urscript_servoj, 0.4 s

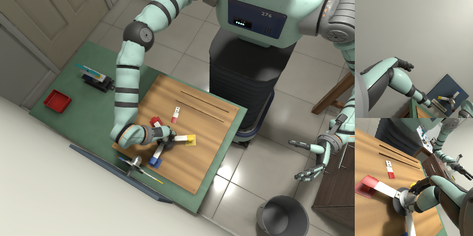R joints 106 31 -126 46 -39 98 26, 568 -121 53, 0 0 -100, -70 71 1, 21, tips 13 22 105, 21 56 106, 5 55 105. L joints -4 40 10 124 99 -14 42, 474 284 177, 48 -87 12, -86 -49 -12, 81, tips 13 10 103, 18 -89 104, 3 -89 105. Torso joints 195. Base. Camera 722 124 867, -27 -27 -92, -48 87 -11
servoj([1.8572, 0.5432, -2.2043, 0.8039, -0.6819, 1.7105, 0.4538]) # right
rq_move(189) # right
set_thumb([0.013, 0.022, 0.105]) # right
set_index([0.021, 0.056, 0.106]) # right
set_middle([0.005, 0.055, 0.105]) # right
servoj([-0.0731, 0.7044, 0.1664, 2.1681, 1.7290, -0.2357, 0.7342]) # left
rq_move(0) # left
set_thumb([0.013, 0.010, 0.103]) # left
set_index([0.018, -0.089, 0.104]) # left
set_middle([0.003, -0.089, 0.105]) # left
set_torso([0.195])
set_base([0.000, 0.000, 0.0000])

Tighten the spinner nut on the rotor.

servoj([1.9128, 0.7491, -2.1792, 1.1656, -0.4395, 1.1416, 1.0611]) # right
rq_move(237) # right
set_thumb([0.015, 0.043, 0.098]) # right
set_index([0.018, 0.044, 0.102]) # right
set_middle([0.005, 0.047, 0.101]) # right
servoj([-0.0731, 0.7041, 0.1665, 2.1678, 1.7298, -0.2363, 0.7335]) # left
set_base([0.000, 0.000, -0.0003])
